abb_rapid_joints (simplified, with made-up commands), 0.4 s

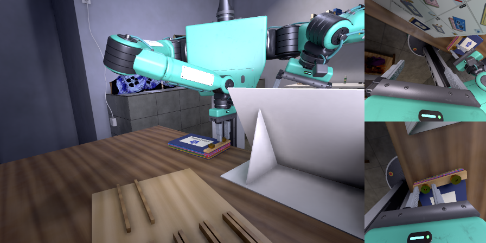R joints 87 6 -117 135 -113 74 80, 248 -3 54, 1 0 -100, 79 -61 1, 34. L joints 99 63 -103 132 117 -81 49, 343 218 206, -40 -23 -89, -20 -92 33, 110. Torso joints 597. Base. Camera 1034 52 312, -94 -27 -23, -26 96 -7
T_ROB_R: MoveAbsJ [87.2,6.1,-117.1,135.0,-112.6,73.5,80.5], v10, fine, tool0;
T_ROB_R: g_MoveTo 33.8;
T_ROB_L: MoveAbsJ [98.7,63.0,-102.6,131.5,117.3,-81.0,49.0], v10, fine, tool0;
T_ROB_L: g_MoveTo 110.0;
Set_torso [596.7];
Set_base [0.0,0.0,0.0];

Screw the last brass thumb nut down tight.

T_ROB_R: MoveAbsJ [93.7,2.6,-121.4,135.1,-111.2,65.8,37.9], v80, fine, tool0;
T_ROB_L: MoveAbsJ [98.7,63.0,-102.6,131.5,117.2,-80.9,49.0], v10, fine, tool0;
